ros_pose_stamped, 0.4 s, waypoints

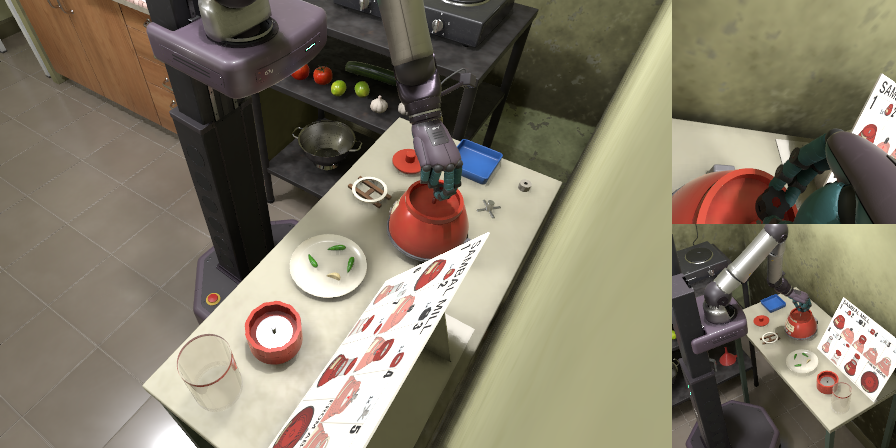R 505 58 154, 9 -5 -99, 85 -51 11, 16, tips 15 29 124, 23 63 126, 6 58 124, -10 43 56, -22 42 51. Base. Camera 738 -569 803, -40 51 -77, 79 62 0
pose: {position: {x: 0.5050, y: 0.0580, z: 0.1539}, orientation: {x: 0.869, y: 0.492, z: 0.027, w: 0.047}}
gripper: {position: 0.0158}
thumb: {thumb_x: 0.0153, thumb_y: 0.0295, thumb_z: 0.1240}
index: {index_x: 0.0234, index_y: 0.0628, index_z: 0.1261}
middle: {middle_x: 0.0057, middle_y: 0.0578, middle_z: 0.1239}
ring: {ring_x: -0.0100, ring_y: 0.0430, ring_z: 0.0558}
little: {little_x: -0.0218, little_y: 0.0416, little_z: 0.0509}
base: {forward: 0.0000, left: 0.0000, turn_left: 0.000}

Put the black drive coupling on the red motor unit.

pose: {position: {x: 0.4968, y: 0.0614, z: 0.1482}, orientation: {x: 0.866, y: 0.497, z: 0.027, w: 0.044}}
gripper: {position: 0.0015}
thumb: {thumb_x: 0.0188, thumb_y: 0.0501, thumb_z: 0.1170}
index: {index_x: 0.0216, index_y: 0.0484, index_z: 0.1211}
middle: {middle_x: 0.0054, middle_y: 0.0524, middle_z: 0.1213}
ring: {ring_x: -0.0102, ring_y: 0.0433, ring_z: 0.0555}
little: {little_x: -0.0214, little_y: 0.0416, little_z: 0.0509}
base: {forward: 0.0003, left: -0.0006, turn_left: 0.000}
